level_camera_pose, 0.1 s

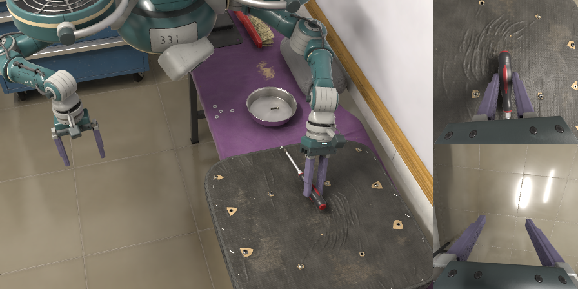R -331 1063 898, 8 99 -9, -96 5 -27, 80. L 245 1069 798, -5 85 -52, -90 -26 -34, 24. Camera 1170, 1 75 66, 100 -1 0
R417766475508599491404505473080 L561767450495585448410474466024

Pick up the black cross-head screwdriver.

L561770450495585448410474466015
